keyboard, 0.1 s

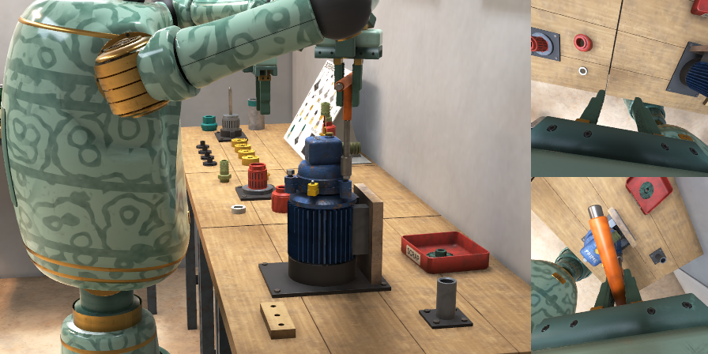R 143 233 1540, 0 100 0, 97 0 -26, 16. L -8 303 1905, 0 100 -1, 15 -1 -99, 49. Base. Camera 582, 0 23 97, 100 1 0

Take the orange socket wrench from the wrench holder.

R> f2 x16
